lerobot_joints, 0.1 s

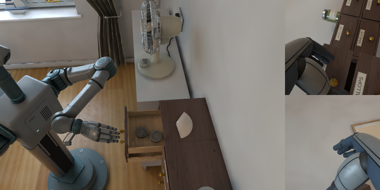R joints 150 94 108 125 -58 -59 95, 289 -208 1550, 50 86 -15, 70 -30 64, 93, tips 15 -10 122, 21 103 119, 4 105 123, -13 105 119, -28 101 98. L joints 111 30 86 128 -95 -143 119, 510 51 1199, 61 53 -58, -78 28 -56, 68, tips 15 -6 122, 21 -89 122, 4 -89 123, -12 -90 120, -28 -90 104. Torso joints 837. Camera 835 -261 2050, -29 54 -79, 89 45 -2
{"right_j1.pos": 150.5, "right_j2.pos": 93.8, "right_j3.pos": 108.5, "right_j4.pos": 125.2, "right_j5.pos": -57.6, "right_j6.pos": -59.4, "right_j7.pos": 94.6, "right_grip.pos": 100, "right_thumb_x.pos": 14.8, "right_thumb_y.pos": -9.7, "right_thumb_z.pos": 122.0, "right_index_x.pos": 21.3, "right_index_y.pos": 103.4, "right_index_z.pos": 119.1, "right_middle_x.pos": 3.9, "right_middle_y.pos": 105.1, "right_middle_z.pos": 122.9, "right_ring_x.pos": -12.6, "right_ring_y.pos": 105.4, "right_ring_z.pos": 119.5, "right_little_x.pos": -28.4, "right_little_y.pos": 101.5, "right_little_z.pos": 98.4, "left_j1.pos": 111.3, "left_j2.pos": 29.8, "left_j3.pos": 86.2, "left_j4.pos": 127.7, "left_j5.pos": -94.9, "left_j6.pos": -143.2, "left_j7.pos": 119.0, "left_grip.pos": 73, "left_thumb_x.pos": 15.2, "left_thumb_y.pos": -6.2, "left_thumb_z.pos": 121.9, "left_index_x.pos": 21.3, "left_index_y.pos": -88.8, "left_index_z.pos": 122.5, "left_middle_x.pos": 3.9, "left_middle_y.pos": -89.1, "left_middle_z.pos": 123.2, "left_ring_x.pos": -12.4, "left_ring_y.pos": -89.6, "left_ring_z.pos": 119.6, "left_little_x.pos": -27.7, "left_little_y.pos": -89.7, "left_little_z.pos": 104.0, "t1.pos": 836.5}

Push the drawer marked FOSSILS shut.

{"right_j1.pos": 150.5, "right_j2.pos": 93.7, "right_j3.pos": 108.5, "right_j4.pos": 125.2, "right_j5.pos": -57.6, "right_j6.pos": -59.4, "right_j7.pos": 94.6, "right_grip.pos": 100, "right_thumb_x.pos": 14.8, "right_thumb_y.pos": -9.7, "right_thumb_z.pos": 122.0, "right_index_x.pos": 21.3, "right_index_y.pos": 103.4, "right_index_z.pos": 119.1, "right_middle_x.pos": 3.9, "right_middle_y.pos": 105.1, "right_middle_z.pos": 122.9, "right_ring_x.pos": -12.6, "right_ring_y.pos": 105.3, "right_ring_z.pos": 119.5, "right_little_x.pos": -28.4, "right_little_y.pos": 101.5, "right_little_z.pos": 98.4, "left_j1.pos": 111.2, "left_j2.pos": 30.0, "left_j3.pos": 86.2, "left_j4.pos": 127.6, "left_j5.pos": -95.4, "left_j6.pos": -142.7, "left_j7.pos": 118.3, "left_grip.pos": 73, "left_thumb_x.pos": 15.6, "left_thumb_y.pos": -5.9, "left_thumb_z.pos": 121.9, "left_index_x.pos": 20.9, "left_index_y.pos": -89.1, "left_index_z.pos": 122.6, "left_middle_x.pos": 3.8, "left_middle_y.pos": -89.5, "left_middle_z.pos": 123.0, "left_ring_x.pos": -12.4, "left_ring_y.pos": -89.6, "left_ring_z.pos": 119.5, "left_little_x.pos": -27.7, "left_little_y.pos": -89.9, "left_little_z.pos": 104.3, "t1.pos": 836.5}
